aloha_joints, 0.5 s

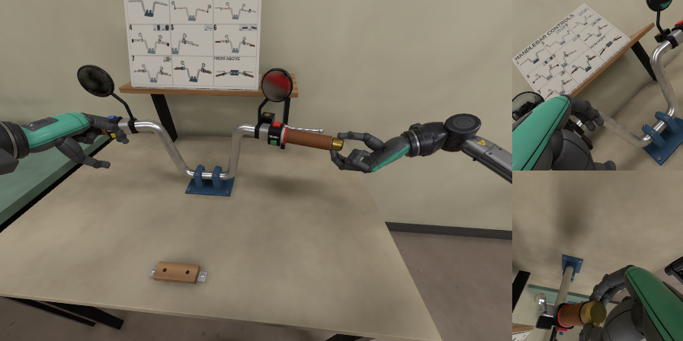R joints 55 60 -43 89 -51 70 -50, 554 -184 254, 35 92 16, -24 25 -94, 27, tips 15 25 124, 24 67 125, 6 67 125, -10 40 63, -21 39 57. L joints 73 109 -67 127 99 -20 -3, 475 351 277, 44 -16 -88, -83 30 -47, 51, tips 15 -14 125, 24 -79 126, 6 -80 125, -10 -40 66, -21 -40 60. Torso joints 245. Base. Head 3 34. Camera 143 5 524, 75 4 -66, 5 -100 -1
[1.267, 1.903, -1.161, 2.208, 1.730, -0.354, -0.054, 0.53, 0.015, -0.014, 0.125, 0.024, -0.079, 0.126, 0.006, -0.080, 0.125, -0.010, -0.040, 0.066, -0.021, -0.040, 0.060, 0.955, 1.054, -0.746, 1.551, -0.892, 1.214, -0.871, 0.28, 0.015, 0.025, 0.124, 0.024, 0.067, 0.125, 0.006, 0.067, 0.125, -0.010, 0.040, 0.063, -0.021, 0.039, 0.057, 0.245, 0.000, 0.000, 0.000, 0.050, 0.601]

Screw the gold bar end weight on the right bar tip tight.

[1.268, 1.905, -1.163, 2.210, 1.735, -0.353, -0.058, 0.53, 0.016, -0.014, 0.125, 0.024, -0.080, 0.126, 0.006, -0.081, 0.125, -0.010, -0.040, 0.066, -0.021, -0.040, 0.060, 1.083, 0.877, -0.837, 1.210, -0.588, 1.575, -0.186, 0.12, 0.018, 0.057, 0.112, 0.022, 0.051, 0.120, 0.005, 0.052, 0.118, -0.010, 0.040, 0.058, -0.021, 0.039, 0.053, 0.245, 0.000, 0.000, 0.000, 0.050, 0.601]
